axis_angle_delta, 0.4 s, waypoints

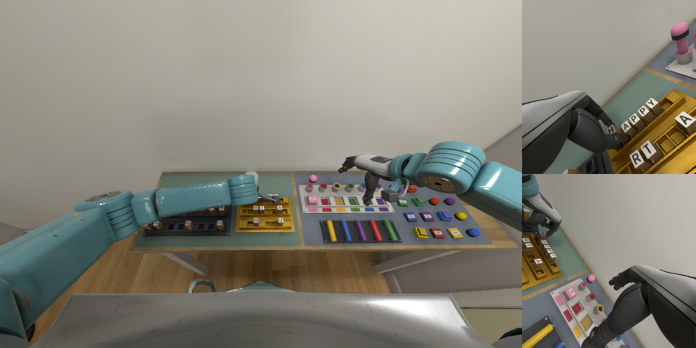R 399 -272 202, 0 -1 -100, 96 30 0, 96, tips 15 -12 123, 21 106 124, 4 106 125. L 445 30 71, 0 0 -100, -100 -1 0, 4, tips 15 -33 124, 16 -59 125, 7 -45 62. Base. Head 0 53. Camera 115 0 625, 61 0 -80, 0 -100 0

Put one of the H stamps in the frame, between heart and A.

right position: 0.0 0.0 0.0
left position: 0.0 0.0 -1.6; gripper: 0.0; thumb: 0.3 -1.3 -0.4; index: 0.2 1.2 -0.4; middle: 0.0 0.1 0.1
